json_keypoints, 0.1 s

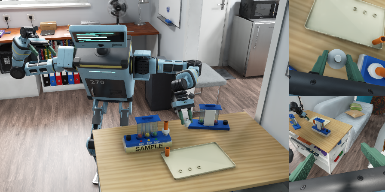R 306 -296 422, 58 70 -42, 81 -53 25, 110. L 480 535 117, 50 24 -83, 42 -91 -1, 40. Base. Camera 1865 409 975, -89 -7 -46, -9 100 1
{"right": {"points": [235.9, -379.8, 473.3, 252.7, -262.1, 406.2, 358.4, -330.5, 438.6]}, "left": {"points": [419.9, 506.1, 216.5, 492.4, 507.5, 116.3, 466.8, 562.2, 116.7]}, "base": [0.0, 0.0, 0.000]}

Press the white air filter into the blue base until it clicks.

{"right": {"points": [235.6, -379.8, 473.4, 252.4, -262.2, 406.4, 358.1, -330.7, 438.8]}, "left": {"points": [364.4, 506.1, 216.4, 434.1, 509.8, 115.8, 415.0, 554.8, 116.0]}}
